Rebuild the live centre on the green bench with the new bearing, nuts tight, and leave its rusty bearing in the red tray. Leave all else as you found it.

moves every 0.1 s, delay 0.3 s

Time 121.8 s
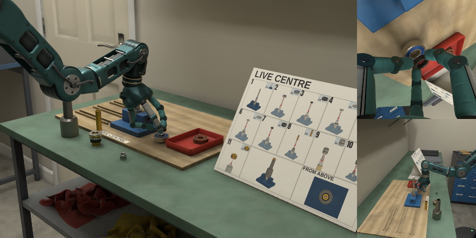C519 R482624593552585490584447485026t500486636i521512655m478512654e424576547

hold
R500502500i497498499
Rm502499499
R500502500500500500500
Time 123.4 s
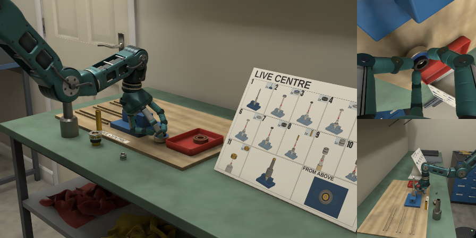C519 R482629593552585491583447485034t500486636i526515653m472516653e423576547

Ri504502500m496502500
Ri504502500
Ri506503499m496502499
R498502500500498500500
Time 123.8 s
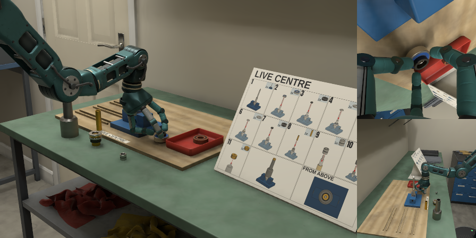C519 R482629594552585491583447485041t500486636i531518653m468519653e423576547

R497504499500497500500i503502500
R497509499
R499511500500499500500
R500510500
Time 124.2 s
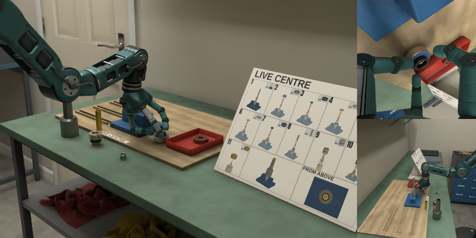C519 R482629594552585491584447486048t500486636i536521652m464521652e423577546

R500505500
hold
hold
R500500500
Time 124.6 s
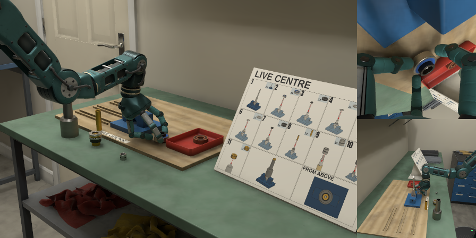C519 R481633593552585492584447487049t500486636i537521653m463521652e422577546

hold
Ri493496500m506497501
hold
Ri493496500m506496500
Ri495497500m506496500
Ri494497500
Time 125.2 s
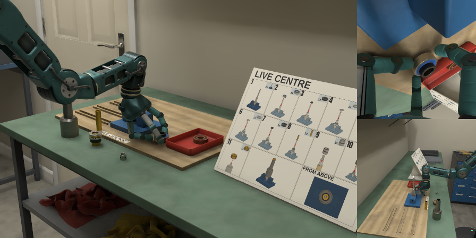C519 R481633593552585492584447487045t500486636i534520653m466520653e422577546

Ri493496499m505497499
Ri492495499m507496499
Ri491495498m509495498
Ri490494497m510494497
hold
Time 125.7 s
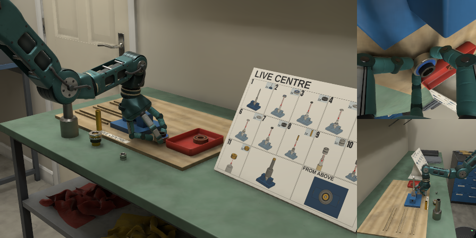C519 R481633593552585492584447487038t500486636i529517654m471517653e422577546

hold
R500498500
R500492500e500492500
R500483500e500483500
R500475500e500477500
R500471500e500477500
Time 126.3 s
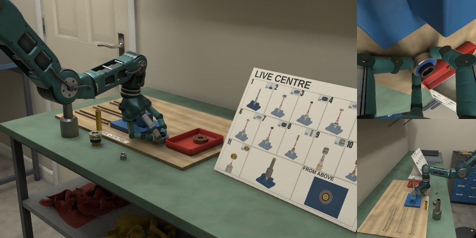C519 R481633593552585492584447488037t500486636i529517654m471517653e422576546

R500473500e500478500
R500477500e500478500
R500479500e500478500
R500480500e500479500
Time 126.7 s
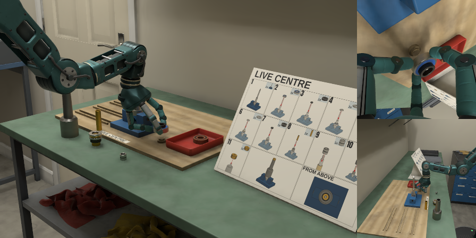C519 R481622593552585492584447487037t500486636i529517653m471517653e422567546

R500485500e500480500
hold
hold
hold
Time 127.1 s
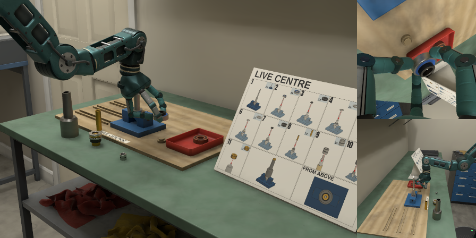C519 R481614593552585492584447487037t500486636i529517653m471517653e422558546

hold
hold
R500496500500497500500
R501493501500493500500
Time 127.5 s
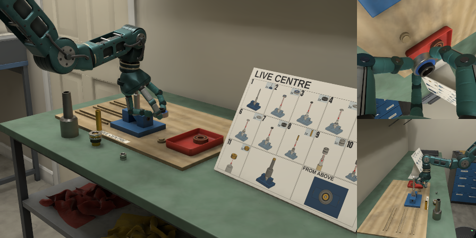C519 R481613593552585492584447487037t500486636i529517653m471517653e422557546

R505491503500484500500
R510489506500474500500
R515486511500465499500
R518485514500460499500
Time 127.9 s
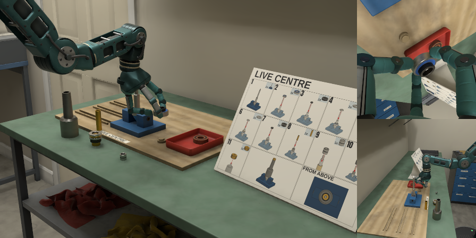C519 R482612594553585496585447493037t500486636i529517653m471517653e423557546

R519484515500458500500
R520481516500458500500
R519478517499458500500
R516476518500458500500
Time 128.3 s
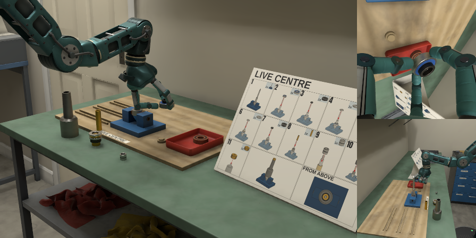C519 R489605600546585526574447541037t500486636i529517653m471517653e428554546

R512471518500458500500
R507467517500458499500
R500463517500458499500
R491462516500458500500
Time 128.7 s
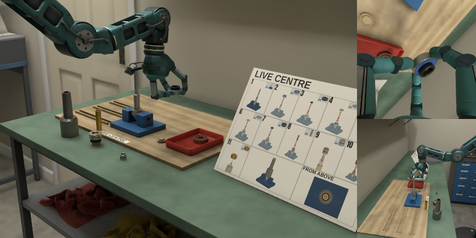C519 R495597607527585546544447573037t500486636i529517653m471517653e438544551

R482464515500457500500
R473470515500457500500
R466479515500458500500
R462486515500459500500
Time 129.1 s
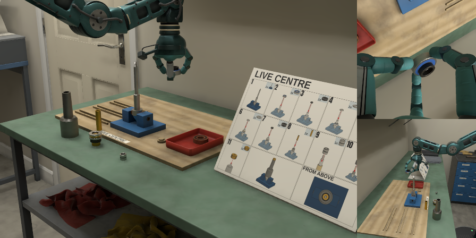C519 R493582614496585553495447584037t500486636i529517653m471517653e444533556

R461493513500462499500
R465498511500467499500
R474503508500477500500
R484505505500487501500
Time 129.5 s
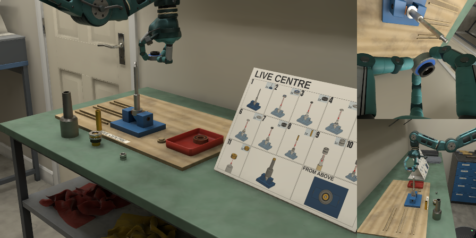C519 R478574620467585542448447567037t500486636i529517653m471517653e441530562

R493503502500494501500
hold
hold
hold
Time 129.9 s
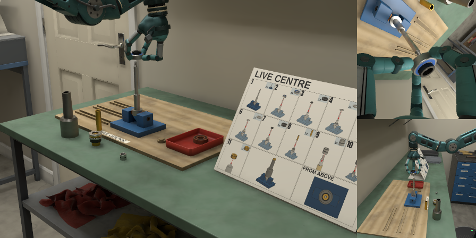C519 R468576622457585530431447549037t500486636i529517653m471517653e438530565

R499507500
R499514500500501500500
R499518499500504500500
R499520498500509500500
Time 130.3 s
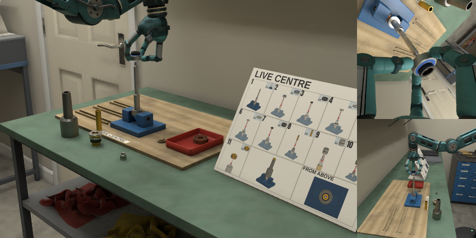C519 R468576622456585530430447548037t500486636i529517653m471517653e438530565

R498528497500517500500
R497536497500523499500
R496540496500526500500
R496538497501525500500
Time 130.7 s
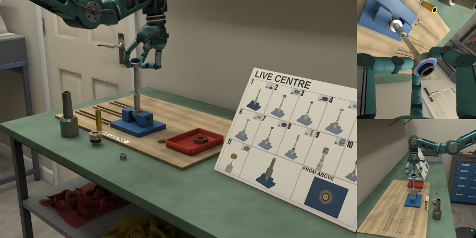C519 R467584622459585533435447554037t500486636i529517653m471517653e436535562

R497530498500520500500
R498519499500513500500
R499508499500506500500
hold
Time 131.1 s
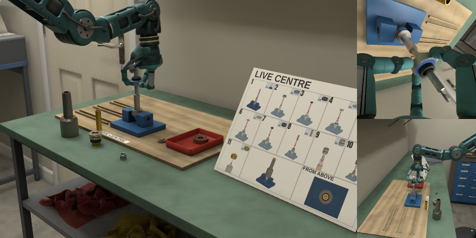C519 R466600621473585546458447574037t500486636i529517653m471517653e431545557

R500499500
R499500500
hold
R501499502
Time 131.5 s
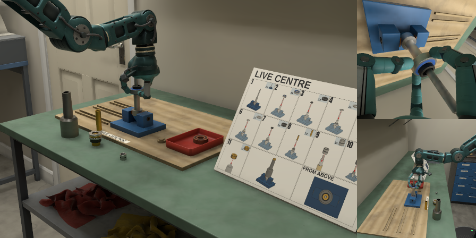C519 R466604621477585548464447577037t500486636i529517653m471517653e430546557

R502499503
R502499503
hold
R499499501
R497499501
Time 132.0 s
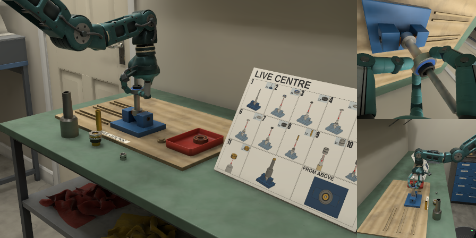C519 R467603622477585548464447577037t500486636i529517653m471517653e431544558

R496500500
R495500499
R496500497
R498499496
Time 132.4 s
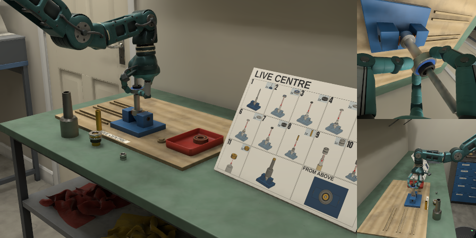C519 R466603622477585548464447577037t500486636i529517653m471517653e430545558

R500500496
R501500496
R503500497
R504499499
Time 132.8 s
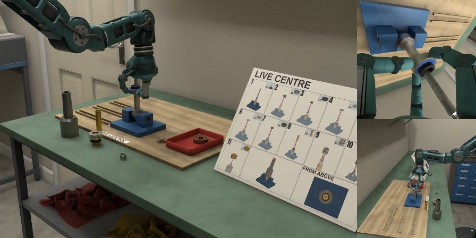C519 R465603621477585548464447577037t500486636i529517653m471517653e429547556

R505499501
R504499502
R502500503
R500499504
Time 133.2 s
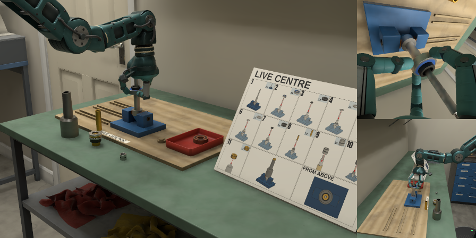C519 R466603620477585548464447577037t500486636i529517653m471517653e430546556

R498499502
R496499499
hold
hold
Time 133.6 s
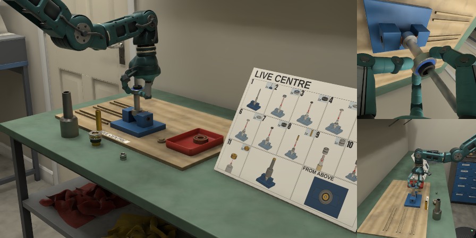C519 R467603622477585548464447577037t500486636i529517653m471517653e431545557

hold
R500502500
R501505500
R501506500
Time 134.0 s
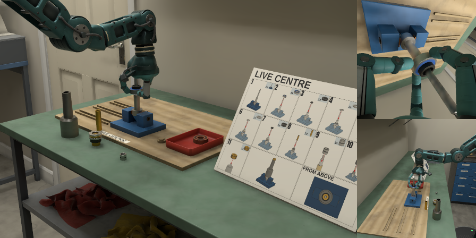C519 R466603621477585548464447577037t500486636i529517653m471517653e430546557

R500504500
R500502500
R500501500
hold
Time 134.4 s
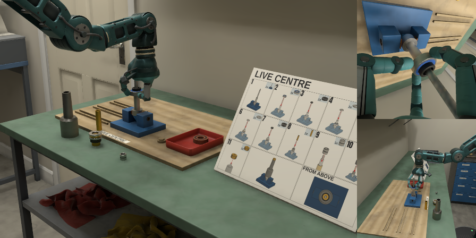C519 R466606621477585548464447577037t500486636i529517653m471517653e430545557

hold
R500502500
R500505500
R500508500
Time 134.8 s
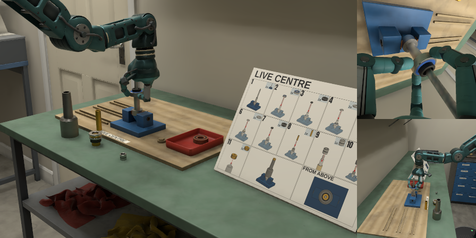C519 R466606621477585548464447577037t500486636i529517653m471517653e430545557

R500510500
R500513500
R500515500
R500517500
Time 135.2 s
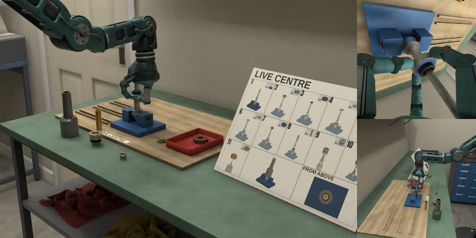C519 R466609621477585548464447577037t500486636i529517653m471517653e430545557

R500517500
R500513500
R500509500
R500504500
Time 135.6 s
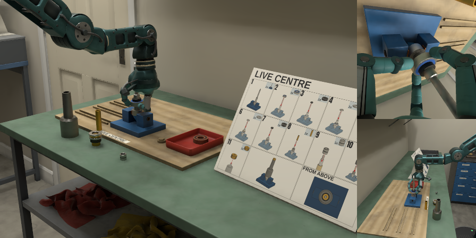C519 R466616621477585548464447577037t500486636i529517653m471517653e431544558

hold
hold
hold
hold
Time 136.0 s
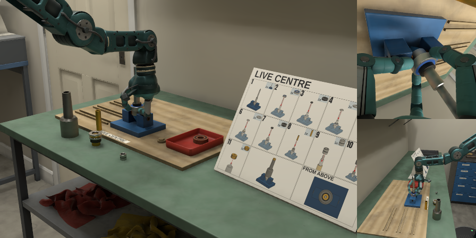C519 R466618621477585548464447577037t500486636i529517653m471517653e432543559

Ri507504500m493504500
hold
Ri507504500m493504500
Ri507504500m494504500
Ri503502500m497502500
R500500500i501500499m499501499
hold
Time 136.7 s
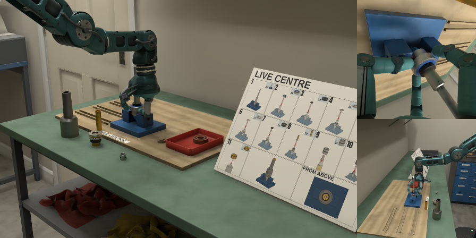C519 R466618621477585548464447577047t500486636i535520653m465520653e432543559

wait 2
R503499494
R505497488
R506496484500503500500
R504496481500505500500
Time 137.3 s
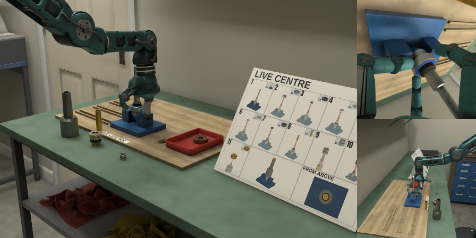C519 R466618621477585548464447577050t500486636i537521652m463521652e432544558

R499495475500503500500
R491493470500499500500
R478495468500500500500
R466500469500502500500
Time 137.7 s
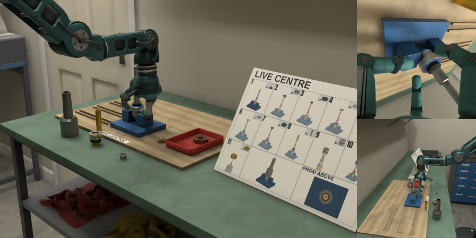C519 R468616613480585549467447578050t500486636i537521652m463521652e429551551

R454507472
R448513474500499501500
R449518477500496501500
R456519481500494501500
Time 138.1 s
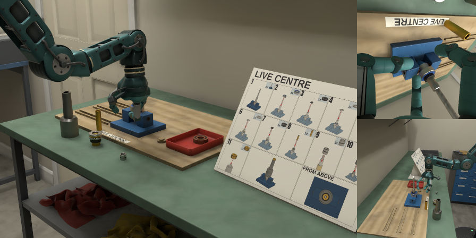C519 R456616600481585549468447579050t500486636i537521652m463521652e416564538

R470516487
R483512493
R493507497
R498502499500501500500
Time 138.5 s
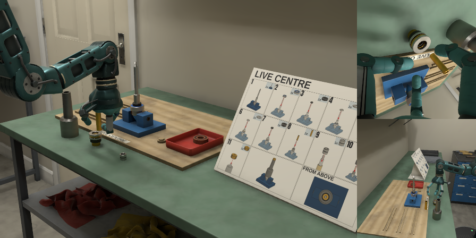C519 R438623592477585548464447577050t500486636i537521652m463521652e403571526

R500500500
R500500500500500500500
R500501500
R500506500
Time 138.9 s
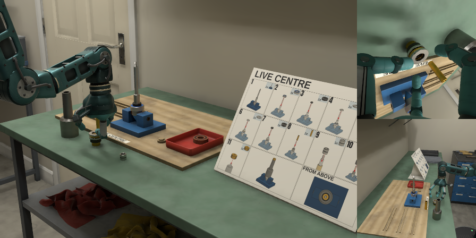C519 R436624591478585548464447577050t500486636i537521652m463521652e402571525

R500513501
R500518501
R500517501
R499512501
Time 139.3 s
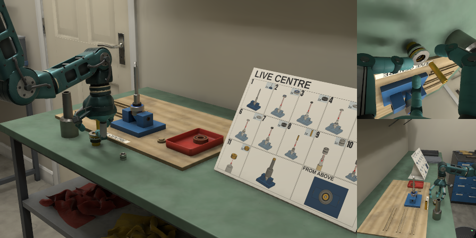C519 R436627591478585548464447577050t500486636i537521652m463521652e402571525

R499507502
hold
hold
hold
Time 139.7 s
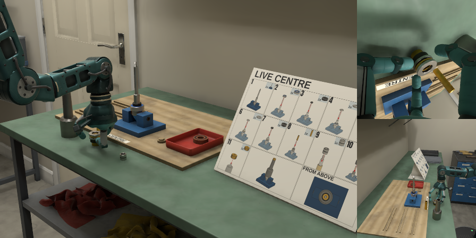C519 R435633592477585548464447577050t500486636i537521652m463521652e402571525

Ri494497501m505497501
R499500500
Ri494496500m506497501
Ri493496500m507496500
Ri493496499m507496499
Ri494496499m507496499
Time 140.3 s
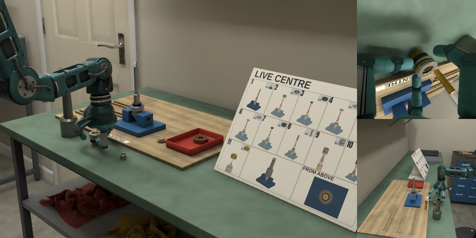C519 R435633592478585548464447577043t500486636i532519653m467519653e402571525

hold
Ri496498499m507496499
Ri494496499
Ri493496499m507496499
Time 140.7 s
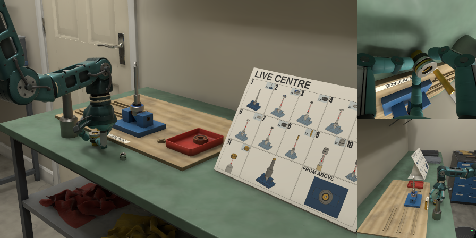C519 R435633592478585548464447577034t500486636i526515653m473516653e402571525

Rm508496499
Ri492495498m508495498
R500500500i491495497m510494496
R500495500
R500489500
R501485500500502500500
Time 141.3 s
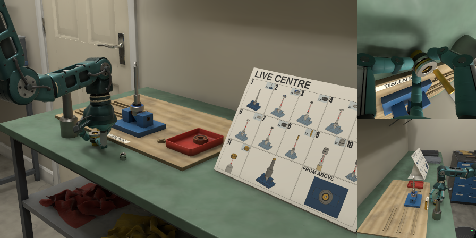C519 R435633592478585548464447577032t500486636i526515653m474515654e402571525

R504482500500503500500
R511474501500496500500
R521465503500487500500
R529459506499477500500
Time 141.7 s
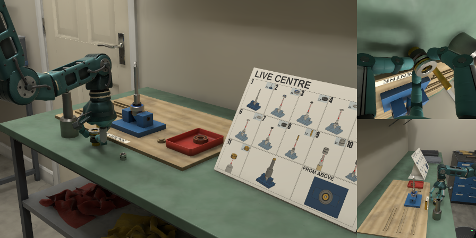C519 R436628592478585548466447578032t500486636i526515653m475515653e402571525

R534455509499471500500
R535454513499470499500
R535453515500472499500
R533453517500476500500
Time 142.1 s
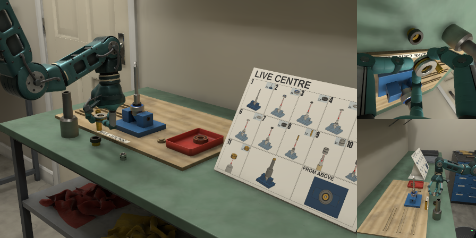C519 R444613593468585542449448568032t500486636i526515653m475515653e413566534

R531454519500481500500
R529455522500485499500
R527456525500490499500
R522462529500497500500
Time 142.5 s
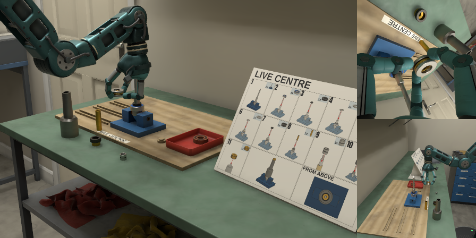C519 R458594599455585527427448545032t500486636i526515653m475515653e428553548

R515469533501503500500
R505482534501510500500
R497494532501515501500
R494504523500514501500
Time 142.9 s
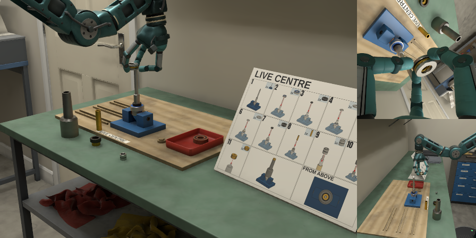C519 R468578610453585522423448537032t500486636i526515653m475515653e438536560

R495507513500510500500
R498506504
hold
R501500499501500500500
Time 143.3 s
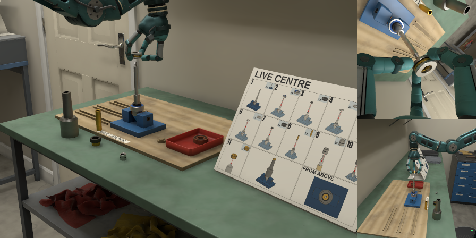C519 R468576622456585530431447549032t500486636i526515653m475515653e438531565

hold
hold
R499506501
R499513502
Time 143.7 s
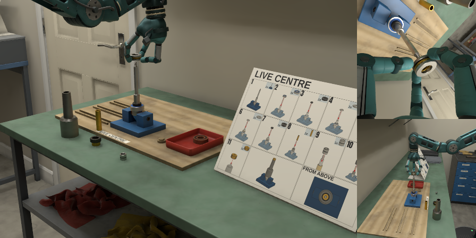C519 R468577622458585532432447551032t500486636i526515653m475515653e438532564

R498519501500503500500
R499521499500507500500
R499529498500512500500
R499536497500515500500
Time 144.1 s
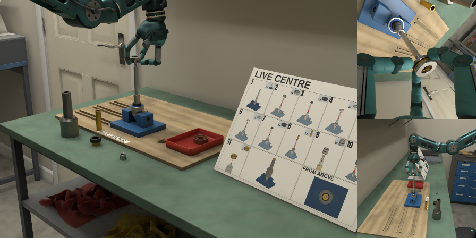C519 R467580623458585532432447551032t500486636i526515653m475515653e437533564

R498539497500517500500
R497537498500516500500
R498529499500513500500
R499519499500509500500
